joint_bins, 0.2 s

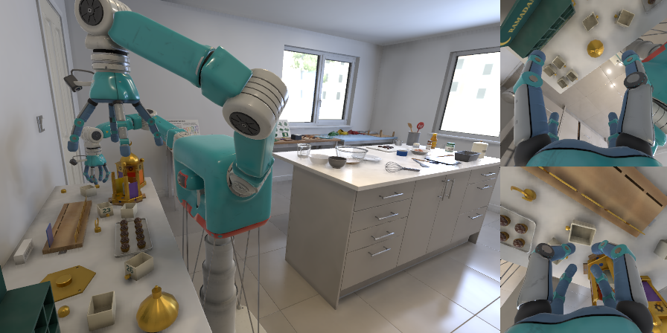R joints 95 96 -97 109 -76 79 -39, 401 -455 177, -1 -2 -100, -39 -92 2, 37, tips 0 -25 123, 24 0 123, 0 25 123, -24 0 123. L joints 138 77 -95 88 -50 113 -47, 378 317 483, 0 0 -100, 0 -100 0, 126, tips 0 73 123, 73 0 123, 0 -73 123, -73 0 123. Torso joints 417. Base. Camera 433 845 577, -54 -80 -27, -83 55 4

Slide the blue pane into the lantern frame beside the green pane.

126 101 131 116 129 124 160 75 128 128 128 128 128 128 128 128 128 128 128 128 128 128 128 128 128 128 128 255 128 128 128 128 128 128 128 128 128 128 128 128 128 128 128 128
